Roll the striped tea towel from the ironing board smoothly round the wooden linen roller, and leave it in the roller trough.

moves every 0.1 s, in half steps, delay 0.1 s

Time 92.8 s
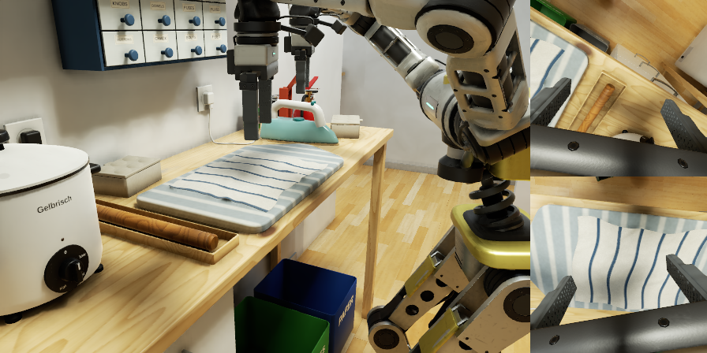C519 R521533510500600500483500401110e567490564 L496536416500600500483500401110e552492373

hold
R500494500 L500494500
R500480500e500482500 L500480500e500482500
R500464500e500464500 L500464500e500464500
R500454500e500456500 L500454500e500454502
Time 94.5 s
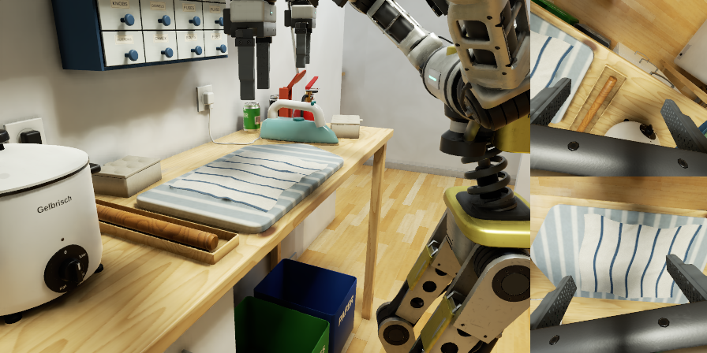C519 R521518511500600500482500402110e567475565 L495521417500600500482500402110e551478373

R496502504 L494502506 B533498447
R500500504 B533498446
B528499454
B518500470
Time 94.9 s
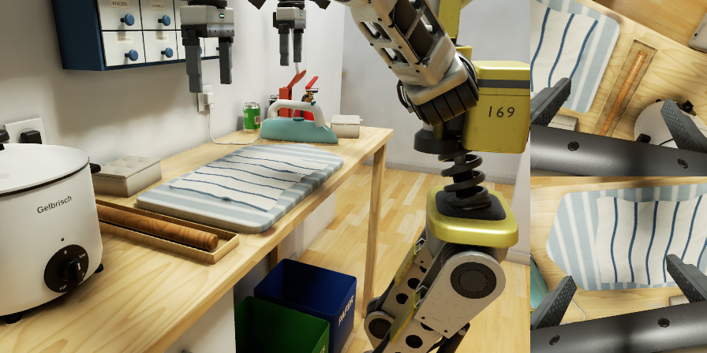C519 R515518528500600500468500405110e569475574 L475522439500600500468500405110e525478387

R502498496
L504500494
R502498496 L504498494
hold
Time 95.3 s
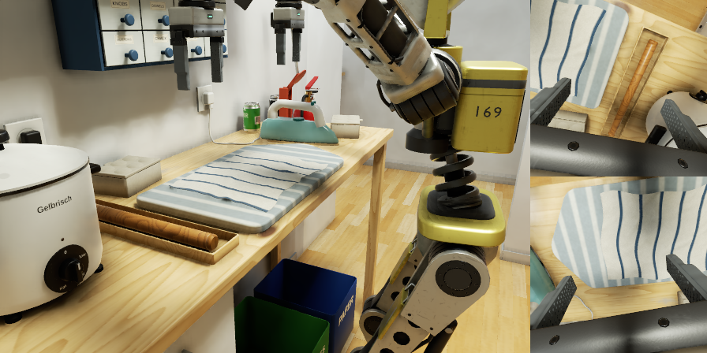C519 R514518533500600500463500407110e570475577 L470522447500600500463500407110e516478393

hold
hold
hold
hold
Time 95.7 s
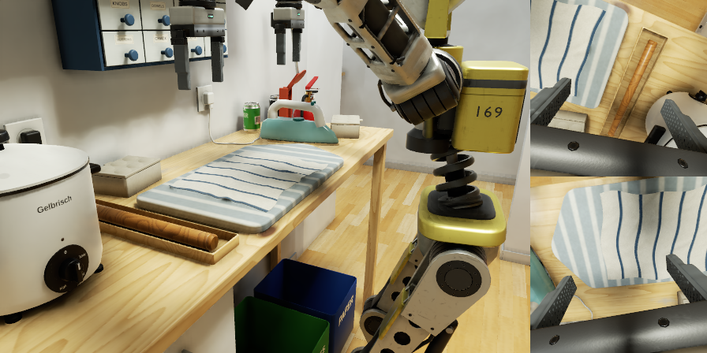C519 R514518533500600500463500407110e570475577 L470521447500600500463500407110e516478392

L500500498
L499498492500498502500
L497496482500494502500
L498496476498492502500e513496489
L496494468498492504500e517494485
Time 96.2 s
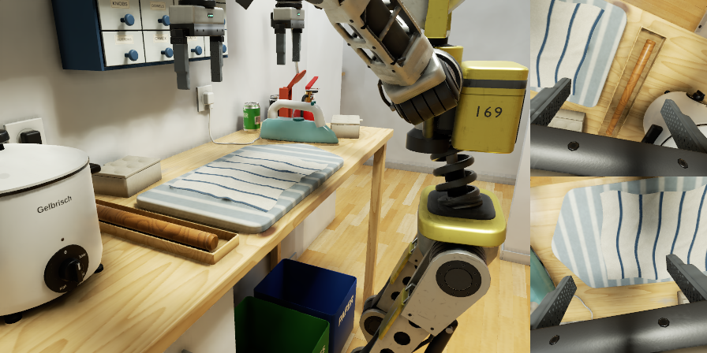C519 R514518533500600500463500407110e570475577 L469521445499600500465500406110e517478391

L497492462498490506500e522496479
L499492454500488506500e524500476
L500494448500486504500e528502472
L500494442500484504500e530502470
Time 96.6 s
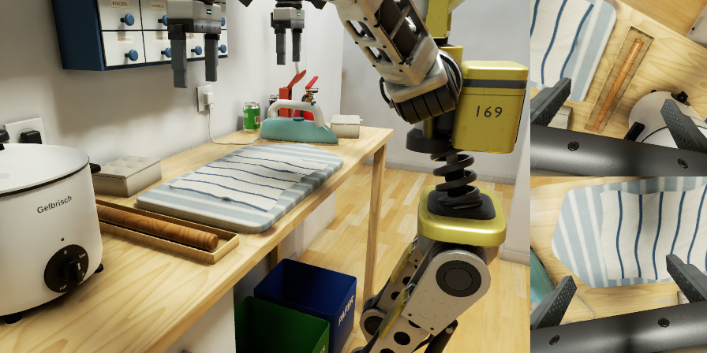C519 R514518533500600500463500407110e570475577 L469520436496600498472497404110e521478387

L502496438500482506500e532504466
L507500434500480506500e535508464
L509504432500480504500e535514464
L511508433502482502500e535518462
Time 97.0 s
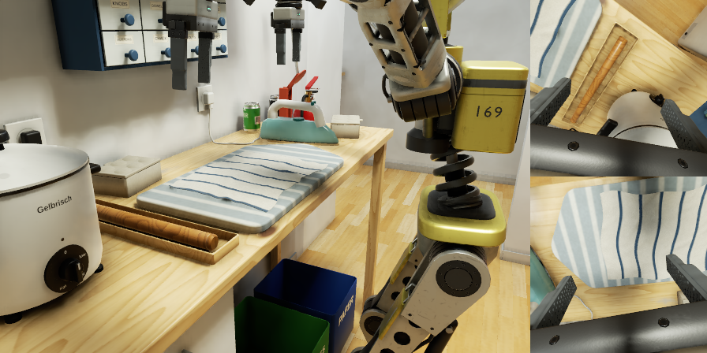C519 R514518533500600500463500407110e570475577 L469519423492600498486497401110e528479379

L513512435504482502500e537522462
L514518437506482500500e535526462
L516524441506482500500e533532462
L518532449506484498500e531538464
